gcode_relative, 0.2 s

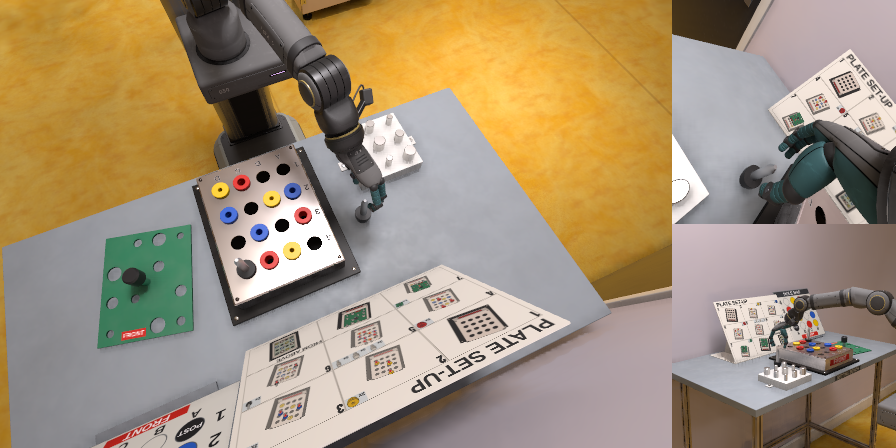R 673 142 94, 1 0 -100, 98 20 1, 46, tips 13 10 104, 18 69 105, 3 69 106. Base. Camera 925 -18 660, -35 13 -93, 39 92 -1

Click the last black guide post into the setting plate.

G91 G1 X4.6 Y-1.4 Z-23.1 A0.0 B0.0 C0.0 S46.0
